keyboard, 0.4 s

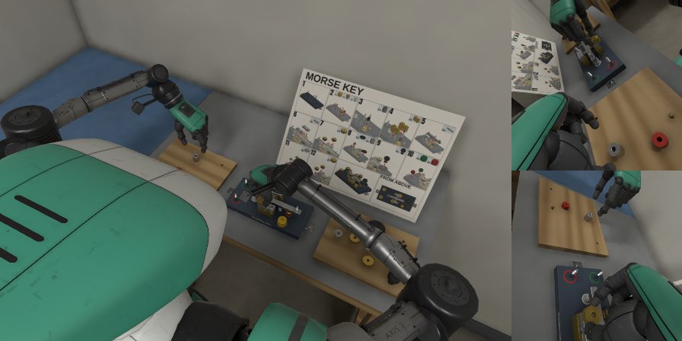R 20 774 555, 0 100 0, -46 0 89, 9, tips 12 31 124, 18 65 126, 6 44 69, -10 41 62, -22 41 57. L -176 772 742, 0 100 0, -88 0 47, 32, tips 15 -15 124, 15 -79 126, 6 -44 74, -10 -40 66, -21 -39 59. Base. Camera 849, 0 77 64, 100 -1 0

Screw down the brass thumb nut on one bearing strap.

R> z7 thumb -1 -16 3 index -2 15 3
